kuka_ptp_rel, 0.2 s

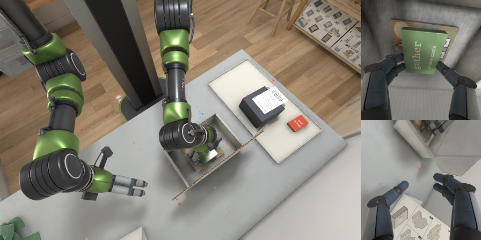R joints 13 8 104 0 -112 -58, 556 -256 949, 46 45 -77, 55 54 64, 50, tips 0 -34 145, 12 34 147, -12 33 146. L joints -33 27 57 -40 -98 -53, 586 -7 838, 22 1 -97, 0 100 1, 59, tips 0 38 145, 12 -38 147, -12 -37 147. Torso joints 702. Base. Camera 667 -133 1497, -34 17 -92, 58 81 -6

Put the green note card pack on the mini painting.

R: GRIP(50.6)
L: PTP_REL {A1 0.02, A2 0.36, A3 -1.60, A4 0.06, A5 0.98, A6 0.78}
L: GRIP(44.2)
